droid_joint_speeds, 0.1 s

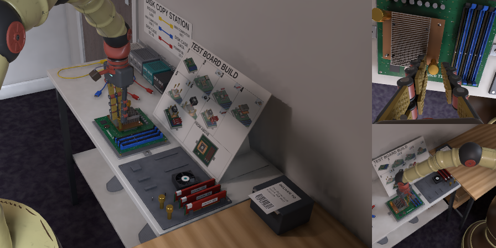R joints -42 52 19 60 0 49 36, 584 503 77, 0 0 -100, 11 -99 0, 23. Torso joints 265. Camera 42 -562 830, 51 67 -55, 81 -58 4

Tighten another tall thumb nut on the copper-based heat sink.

[0.04, 0.04, -0.01, -0.05, 0.11, 0.04, -2.28, 0.83, 0.000]
